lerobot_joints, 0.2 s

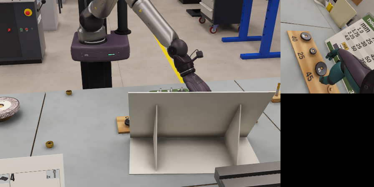R joints -30 53 10 74 -21 17 16, 592 413 64, 0 0 -100, 80 60 0, 69, tips 15 5 124, 24 88 126, 6 89 125, -10 41 66, -22 39 60. Torso joints 715. Base. Camera 1657 86 699, -88 8 -47, 9 100 0
{"j1.pos": -30.5, "j2.pos": 53.0, "j3.pos": 9.9, "j4.pos": 74.4, "j5.pos": -21.3, "j6.pos": 16.8, "j7.pos": 15.8, "grip.pos": 72, "thumb_x.pos": 14.7, "thumb_y.pos": 4.9, "thumb_z.pos": 124.2, "index_x.pos": 23.9, "index_y.pos": 88.3, "index_z.pos": 125.6, "middle_x.pos": 6.4, "middle_y.pos": 88.9, "middle_z.pos": 125.2, "ring_x.pos": -9.8, "ring_y.pos": 40.5, "ring_z.pos": 66.2, "little_x.pos": -21.6, "little_y.pos": 38.7, "little_z.pos": 60.0, "t1.pos": 715.1, "forward.pos": 0.0, "left.pos": 0.0, "turn_left.pos": 0.0}

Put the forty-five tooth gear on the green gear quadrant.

{"j1.pos": -31.2, "j2.pos": 55.3, "j3.pos": 8.7, "j4.pos": 74.3, "j5.pos": -21.6, "j6.pos": 14.4, "j7.pos": 16.4, "grip.pos": 72, "thumb_x.pos": 14.8, "thumb_y.pos": 4.7, "thumb_z.pos": 124.6, "index_x.pos": 23.9, "index_y.pos": 88.4, "index_z.pos": 125.6, "middle_x.pos": 6.3, "middle_y.pos": 88.9, "middle_z.pos": 125.5, "ring_x.pos": -9.9, "ring_y.pos": 40.5, "ring_z.pos": 65.9, "little_x.pos": -21.2, "little_y.pos": 39.1, "little_z.pos": 59.6, "t1.pos": 715.1, "forward.pos": 0.0, "left.pos": 0.0, "turn_left.pos": 0.0}
